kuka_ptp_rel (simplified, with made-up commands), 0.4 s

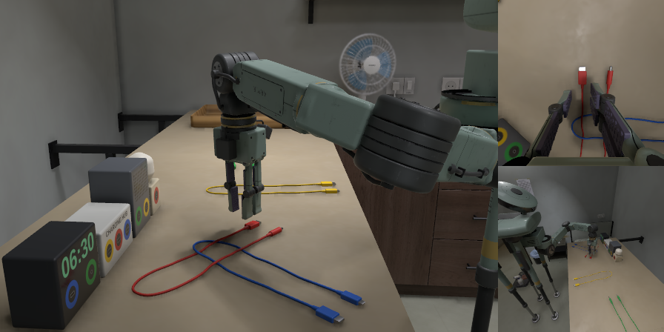R joints -61 101 75 116 70 97 68, 639 1 55, -3 -4 -100, -82 58 0, 32. Torso joints 562. Base. Camera 561 814 354, 8 -96 -26, -100 -8 0

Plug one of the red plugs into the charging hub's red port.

PTP_REL {A1 -0.02, A2 -0.34, A3 0.57, A4 1.26, A5 0.47, A6 -0.74, A7 -1.46}
GRIP(26.6)
